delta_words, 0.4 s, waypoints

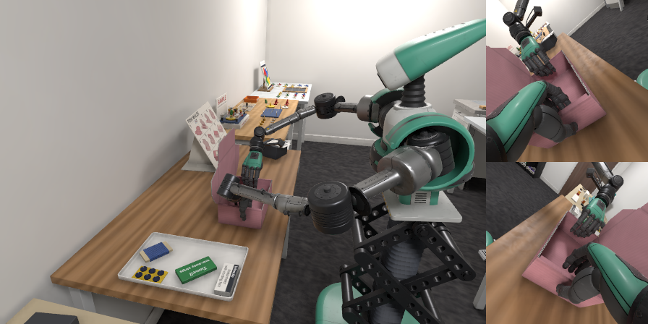R 58 597 1134, -4 99 -14, -24 -15 -96, 31, tips 15 24 125, 21 70 126, 4 70 125, -12 70 121, -27 73 109. L 16 607 927, 7 99 15, -27 16 -95, 31, tips 15 -23 124, 21 -70 125, 4 -70 125, -12 -71 121, -28 -73 109. Base. Camera 1437, 0 40 92, 100 -1 0

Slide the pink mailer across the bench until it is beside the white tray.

R near 1 tipaway 0 close 15t501507498i500500500m500500499r500500500l500501500 L up 1 away 2 tipaway 0 close 15t500492499i500500500m500500500r500500500l500500500 B512510500
